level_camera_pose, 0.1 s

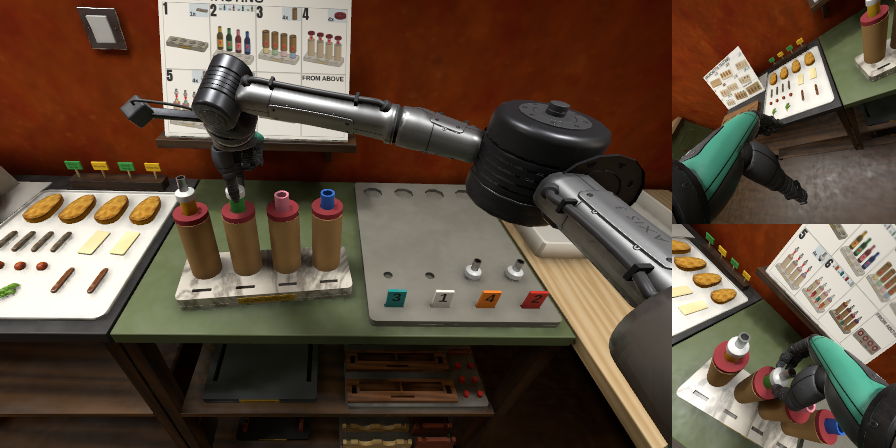R -164 314 487, -2 100 1, -22 -1 98, 22, tips 15 28 124, 24 65 125, 6 65 125, -10 43 56, -22 42 51. L -486 296 137, 0 100 0, 37 0 -93, 96, tips 15 12 123, 21 -106 124, 4 -106 125, -13 -107 122, -28 -104 102. Base. Head -22 33. Camera 537, 2 62 78, 100 -4 0
R459579372498600501478499598022t500500500i500500500m500500500r500500500l500500500 L379574284500600500537500407096t500500500i500500500m500500500r500500500l500500500 B500500500 E500500

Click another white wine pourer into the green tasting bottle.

R459578372498600501478498598008t505538483i497479492m500482491 E501499
